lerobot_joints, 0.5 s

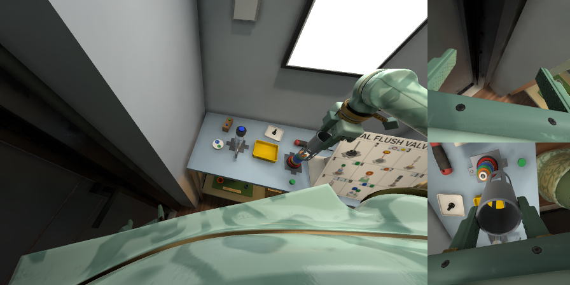R joints -29 72 28 126 115 -118 3, 282 -441 259, 0 -1 -100, -90 44 -1, 51. L joints -43 19 -23 113 -51 -48 -83, 211 241 24, 76 20 -61, 25 -97 -1, 110. Torso joints 496. Base. Camera 93 -15 670, 53 -11 -84, -21 -98 0
{"right_j1.pos": -28.6, "right_j2.pos": 72.3, "right_j3.pos": 28.0, "right_j4.pos": 126.3, "right_j5.pos": 115.0, "right_j6.pos": -118.5, "right_j7.pos": 2.9, "right_grip.pos": 46, "left_j1.pos": -43.1, "left_j2.pos": 18.8, "left_j3.pos": -23.4, "left_j4.pos": 113.4, "left_j5.pos": -51.5, "left_j6.pos": -48.1, "left_j7.pos": -83.2, "left_grip.pos": 100, "t1.pos": 496.2, "forward.pos": 0.0, "left.pos": 0.0, "turn_left.pos": 0.0}

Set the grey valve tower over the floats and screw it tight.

{"right_j1.pos": -23.4, "right_j2.pos": 73.9, "right_j3.pos": 22.0, "right_j4.pos": 117.9, "right_j5.pos": 113.3, "right_j6.pos": -114.2, "right_j7.pos": -5.2, "right_grip.pos": 38, "left_j1.pos": -43.1, "left_j2.pos": 18.8, "left_j3.pos": -23.4, "left_j4.pos": 113.4, "left_j5.pos": -51.5, "left_j6.pos": -48.1, "left_j7.pos": -83.1, "left_grip.pos": 100, "t1.pos": 496.2, "forward.pos": 0.1, "left.pos": -0.1, "turn_left.pos": 0.0}
